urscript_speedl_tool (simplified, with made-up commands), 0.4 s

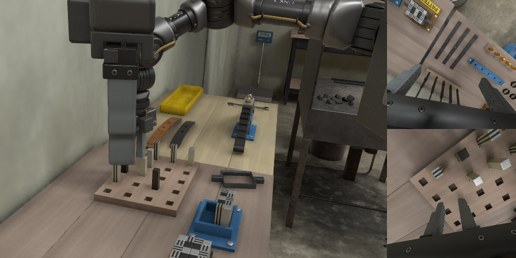R -118 424 866, 3 100 0, 55 -2 83, 26. L -58 130 334, 0 100 0, 16 0 -99, 110. Base. Camera 537, 3 36 93, 100 -8 0

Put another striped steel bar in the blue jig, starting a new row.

right: speedl(in_tool([0.120, -0.019, 0.023, 0.04, 0.04, -0.73]), a=5)
right: rq_move(195)
left: speedl(in_tool([0.000, 0.000, 0.000, 0.00, 0.00, 0.00]), a=5)
left: rq_move(0)
set_base([0.000, 0.000, 0.000])
